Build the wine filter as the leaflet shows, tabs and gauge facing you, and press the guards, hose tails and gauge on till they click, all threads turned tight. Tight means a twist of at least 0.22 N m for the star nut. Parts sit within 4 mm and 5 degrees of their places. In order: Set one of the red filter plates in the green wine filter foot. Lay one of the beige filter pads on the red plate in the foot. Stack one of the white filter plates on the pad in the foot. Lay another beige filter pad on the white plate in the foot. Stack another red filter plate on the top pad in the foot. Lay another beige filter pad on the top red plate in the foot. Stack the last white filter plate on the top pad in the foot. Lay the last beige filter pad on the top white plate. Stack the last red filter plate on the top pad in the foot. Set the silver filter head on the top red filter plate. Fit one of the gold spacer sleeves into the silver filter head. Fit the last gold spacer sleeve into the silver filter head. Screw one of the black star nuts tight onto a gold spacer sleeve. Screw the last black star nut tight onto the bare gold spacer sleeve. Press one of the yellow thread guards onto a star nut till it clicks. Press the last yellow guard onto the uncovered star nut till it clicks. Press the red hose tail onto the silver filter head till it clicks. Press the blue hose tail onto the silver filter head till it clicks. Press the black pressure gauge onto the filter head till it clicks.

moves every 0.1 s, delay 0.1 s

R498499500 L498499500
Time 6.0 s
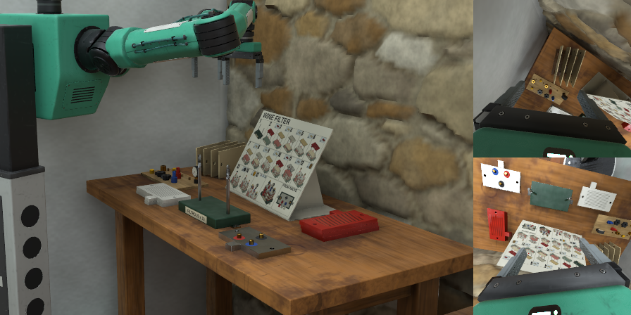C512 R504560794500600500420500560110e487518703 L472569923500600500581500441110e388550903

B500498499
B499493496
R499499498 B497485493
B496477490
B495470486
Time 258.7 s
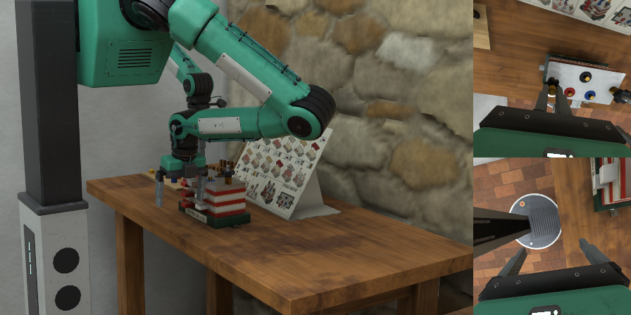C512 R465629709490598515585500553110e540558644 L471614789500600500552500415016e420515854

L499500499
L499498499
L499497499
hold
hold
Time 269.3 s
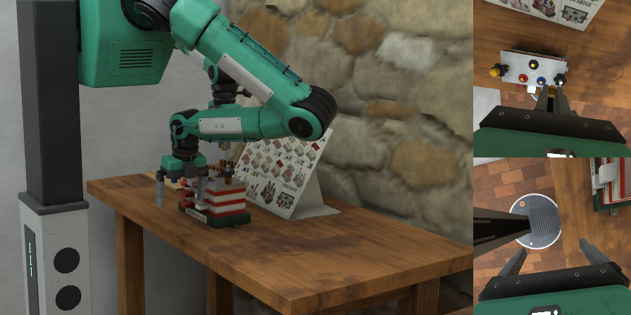C512 R465629709490598515585501553110e540558644 L491602759500600500553500415016e450521838

L503505490
L500504497
hold
hold
hold
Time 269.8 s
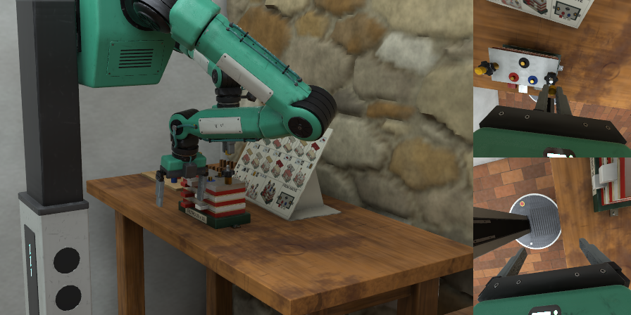C512 R465629709490598515585501553110e540558644 L494604753500600500553500415016e455524834

hold
hold
hold
L498500502
hold
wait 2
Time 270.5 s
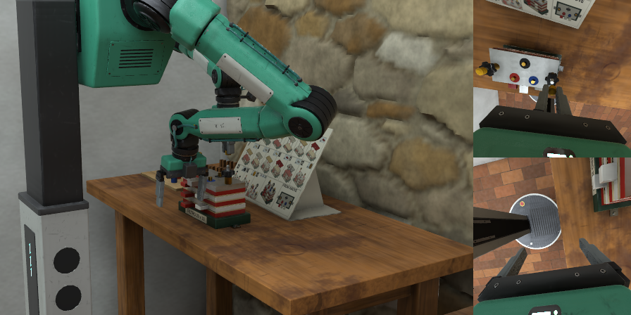C512 R465629709490598515585501553110e540558644 L494604754500600500553500415016e454524834

hold
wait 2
L497504499502500497500
L496508498504500494500
L495511497506500491500e504505495
L495512497506500490500
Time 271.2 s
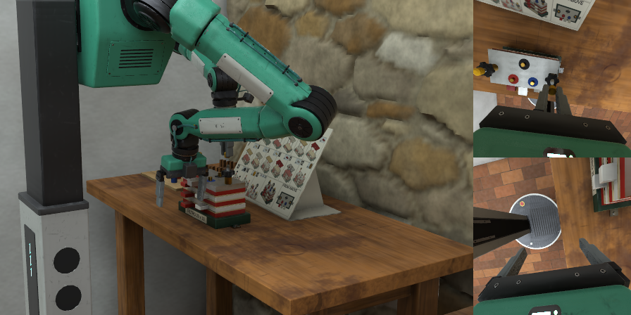C512 R465629709490598515585501553110e540558644 L493607753506600504553500415016e455525833

L498511499504500493500
L501509501
L503507502
L502506502499500501500
L501504501497500505500
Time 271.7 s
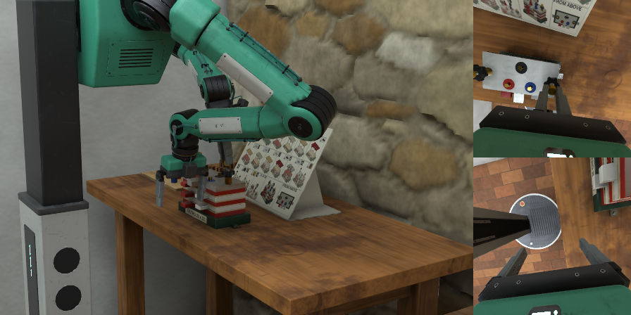C512 R465629709490598515585501553110e540558644 L493612753514599508553500415016e456528831

L501504501495500508500
L501505501494500509500
L500505501494500508500
L500505501496500505500
hold
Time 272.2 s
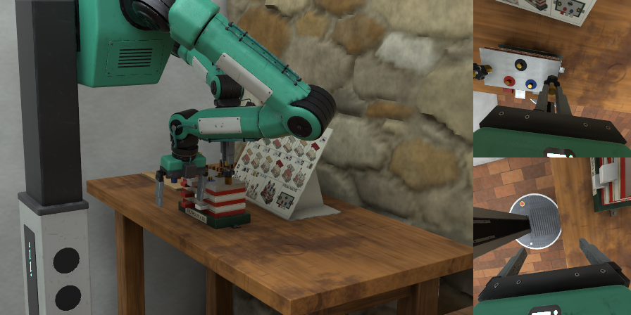C512 R465629709490598515585501553110e540558644 L493612753500600499553500415016e454528832

hold
L500503501e502498499
L500499501
L500493501
L499486500
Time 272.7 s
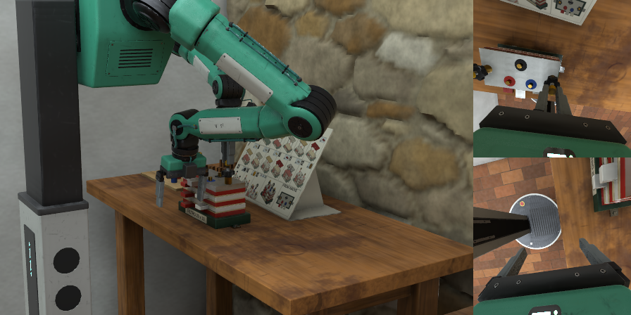C512 R465629709490598515585501553110e540558644 L494612753499600499553500415016e455527833

L498483499
L498484499
L498488499
L499492500
hold
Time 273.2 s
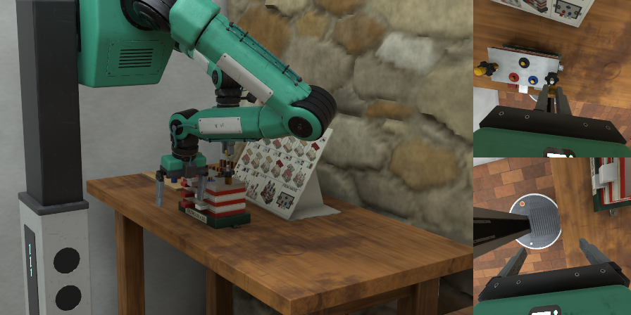C512 R465628709490598515585501553110e540558644 L494604753500600499553499415016e455523834

hold
hold
hold
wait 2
L498503499503500497500
L496508498505500493500
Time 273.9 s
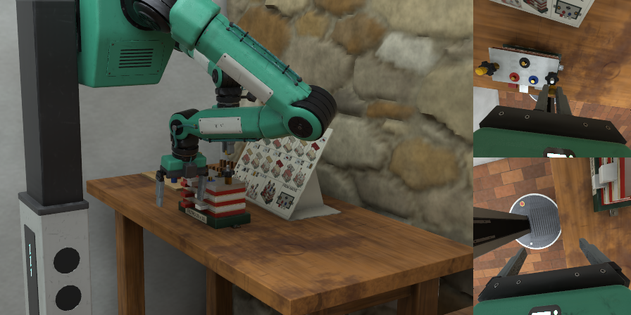C512 R465629709490598515585501553110e540558644 L494604753500600500553500415016e455523834

L495511497506500491500
L496512497506500491500
L498511498504500493500
L501509501e501503498
L503507503
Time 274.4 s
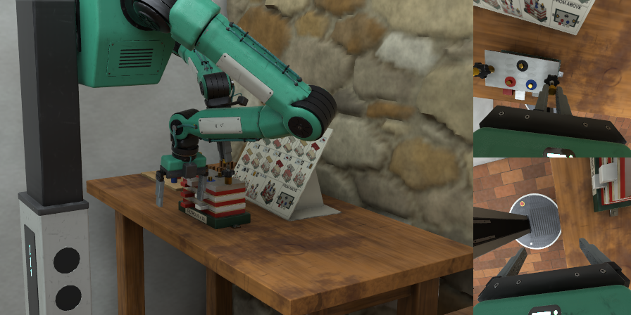C512 R465629709490598515585501553110e540558644 L492610752514599508553500415016e456527831

L503506502499500501500
L501504501497500505500
L500503500495500508500
L500503500494500509500
L500501499494500508500
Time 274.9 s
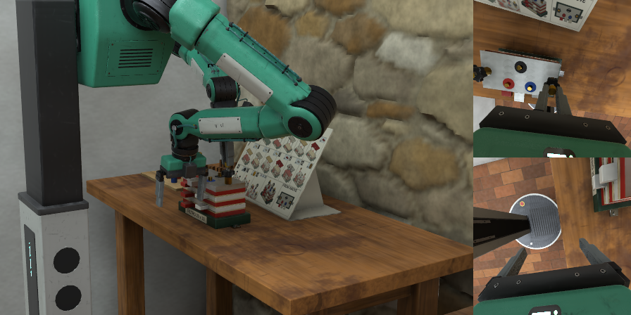C512 R465629709490598515585501553110e540558644 L494613753505600504553500415016e456527832

L499499499496500505500
L499499499
hold
hold
L499503500
L499507500
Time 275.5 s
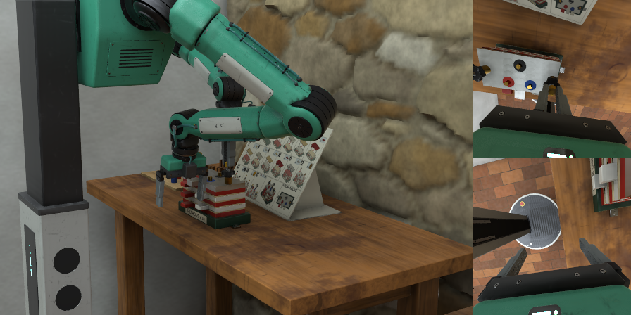C512 R465629709490598515585501553110e540558644 L494613753499600499553500415016e455528832

L499508500
L498511500e502503497
L498511500e502503497
Le501505497
hold
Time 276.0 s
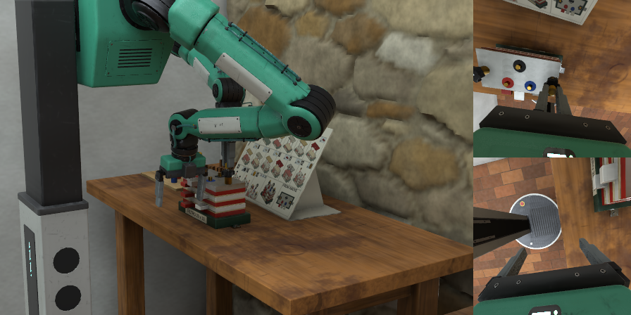C512 R465629709490598515585500553110e540558644 L494614753500600499553499415016e455527832

hold
L499508500
L499505500
L499501500
L499499499
L499498499
hold
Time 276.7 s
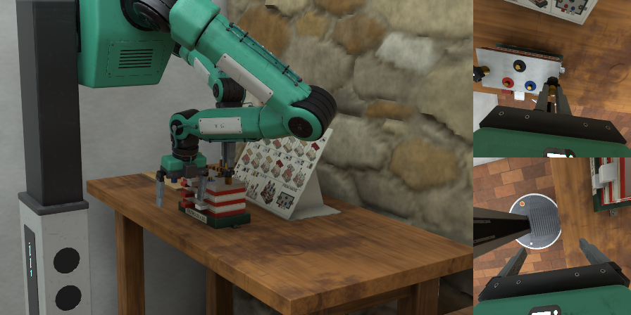C512 R465629709490598514585501553110e540558644 L494614753499600499553500415016e455527832

hold
L499498499500500500514
hold
hold
hold
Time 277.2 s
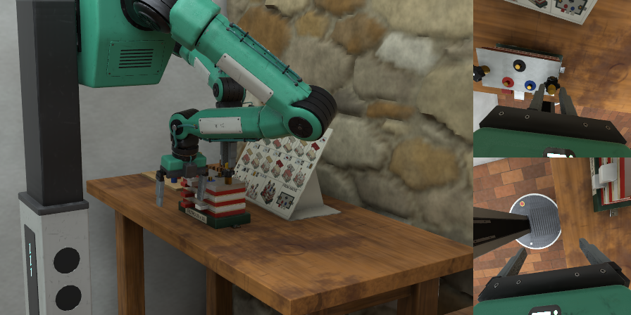C512 R465628709490598515585501553110e540558644 L494614753499600499553500415030e455527832

L498495501
L498487501
L497479505
L494473514
L488477528
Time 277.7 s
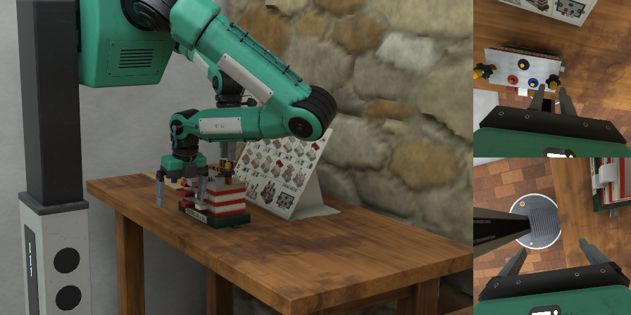C512 R465629709490598515585501553110e540558644 L493607755499600499553500415030e454525834

L483487542e466481528
L480495551e457483530
L479498555e451484529
L478499555e449486525
L478499556501500500500e448485522
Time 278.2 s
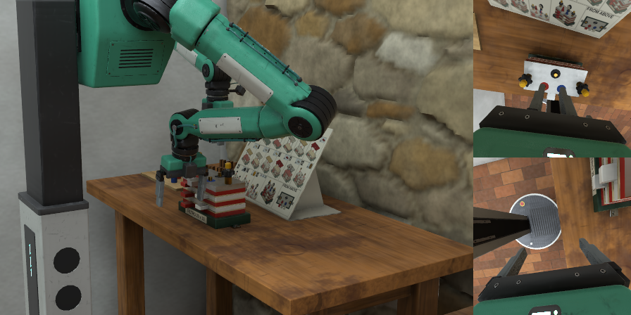C512 R465628709490598515585501553110e540558644 L485602777499600499553499415030e435515848

L478501555e449488517
L479503554e450491513
L479509553e455492509
L480515552e460495506
L481518551e465499503
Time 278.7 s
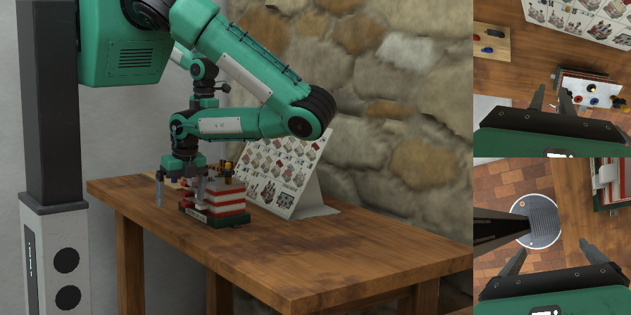C512 R465628709490598514585501553110e540558644 L473605809499600499553500415030e407509857

L480520551e466500502
L480520551501500499500e472501500
L481520551e475499500
L481520551e481501499
L481520551e485501499
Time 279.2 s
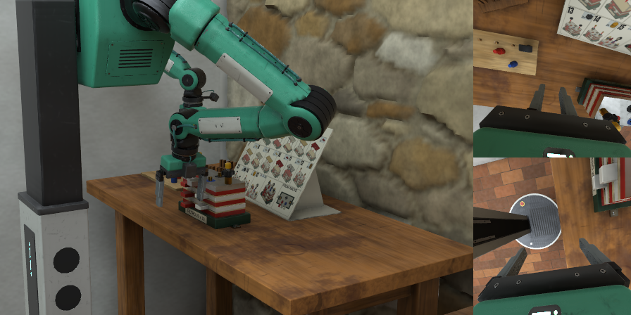C512 R465628709490598514585501553110e540558644 L463616838500600500552500415030e389508858

L480520550
L481520551
L481520551
L480520550
L482519546e504508499
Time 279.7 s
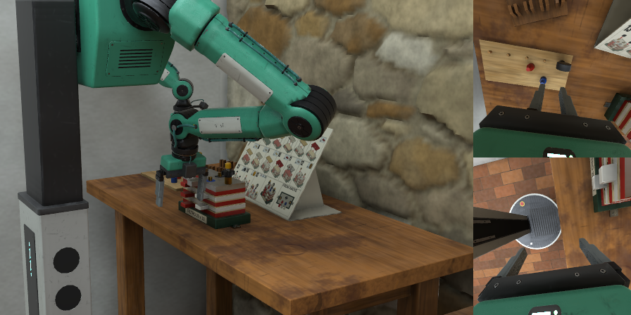C512 R465628709490598514585501553110e540558644 L452628866500600499553500415030e383511857

L485519540e508509499
L489518528e510510499
L494516514
L498511505
L499507500
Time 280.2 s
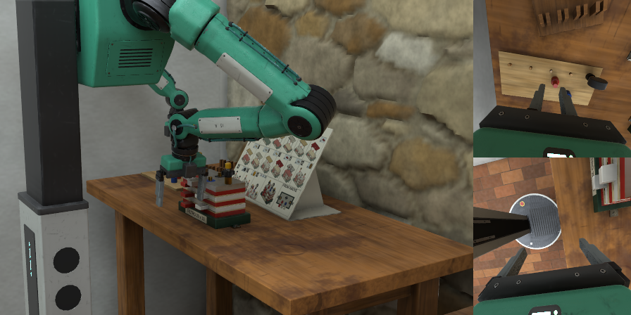C512 R465629709490598514585501553110e540558644 L446638882500600499553500415030e386516857

L500503498
hold
hold
L500499499
hold
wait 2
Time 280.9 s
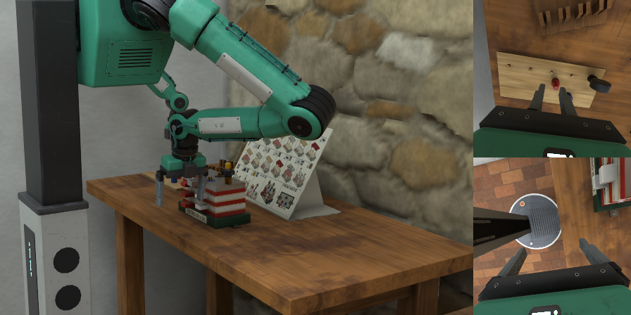C512 R465629709490598514585501553110e540558644 L446640882500600500552500415030e387517856

hold
hold
L500498497
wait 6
L500501497
L500504495501500499500
L500509493
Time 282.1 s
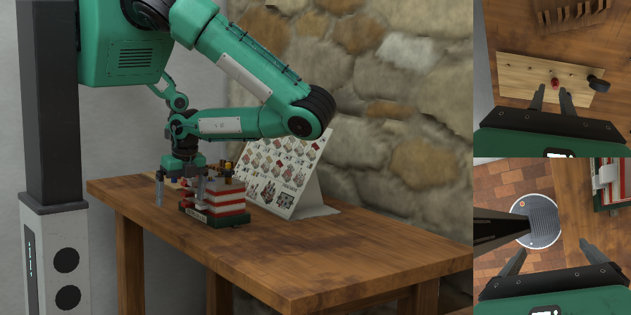C512 R465629709490598514585501553110e540558644 L446641882500600500553500415030e387517856

L500513493
L500514496
L500513497
L500508498
L500504499
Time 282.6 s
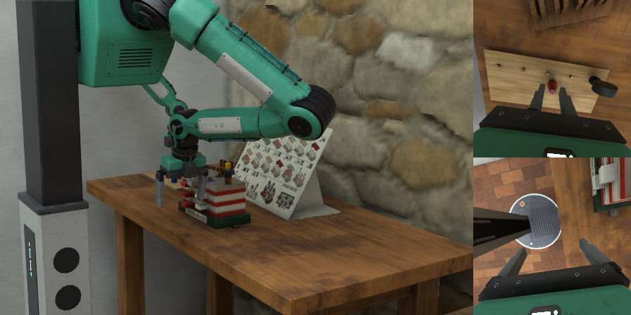C512 R465629709490598514585501553110e540558644 L447648879500600500552500415030e390522856

hold
hold
hold
L500498499500500500470
hold
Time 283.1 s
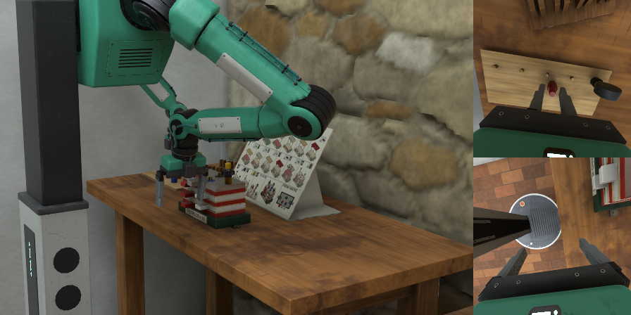C512 R465629709490598514585501553110e540558644 L447649880500600500553500415030e390523855

hold
hold
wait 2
L500492498
L500484498
L499472497e492483504
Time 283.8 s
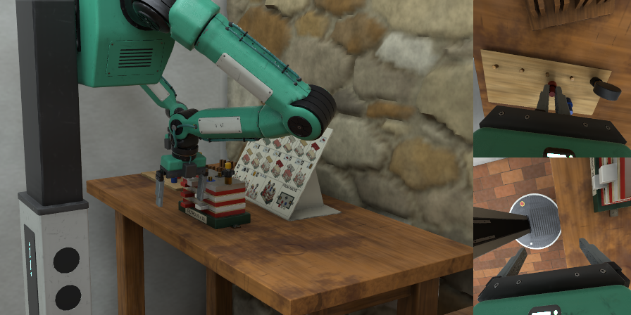C512 R465629709490598514585501553110e540558644 L447648879500600500552500415012e390522855

L500463494
L503459485
L505461474
L508467462
L511474453
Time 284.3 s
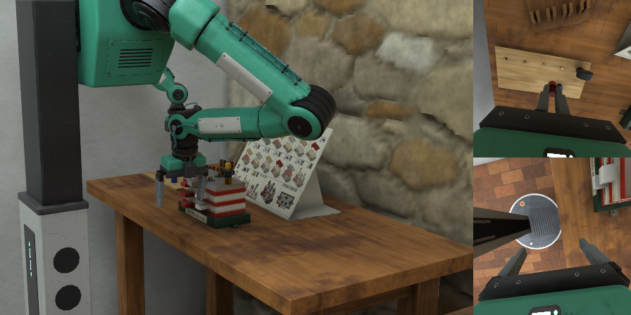C512 R465629709490598514585501553110e540558644 L448630874501600501553500415012e381511857

L513477448e500492501
L513478446e503494501
L513478446e507497501
L512479446e510497502
L512478447e513499502
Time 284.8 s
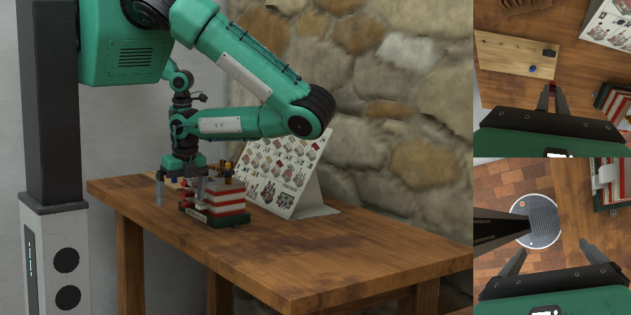C512 R465628709490598514585501553110e540557644 L455617847500600501553501415012e379507857

L512478447e518499502
L513478447
L513478446
L512479446
L512479446e536502500
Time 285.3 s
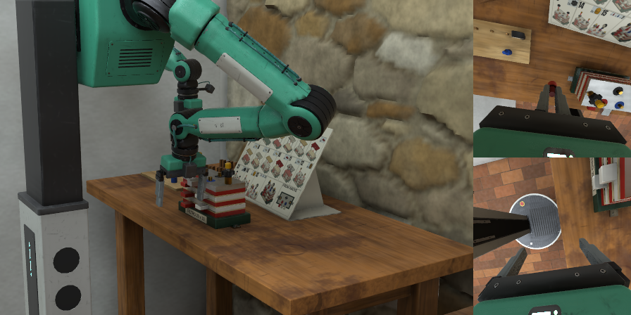C512 R465629709490598514585501553110e540558644 L461607822501600501553500415012e389507858

L513481446e542501499
L513484446
L513491446
L512500447
L510513454e548520485
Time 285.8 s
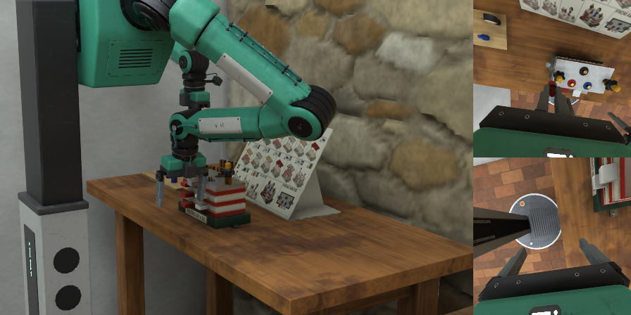C512 R465629709490598514585501553110e540558644 L469597791501600501553500415012e412510856

L508522464e539520485
L505525477
L501523488
L500515495
L499506499
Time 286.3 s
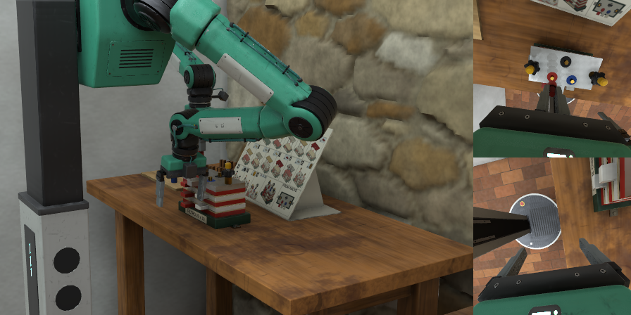C512 R465629709490598515585501553110e540558644 L473608774500600501553500415012e429520850

L499501500
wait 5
L499500500
hold
hold
hold
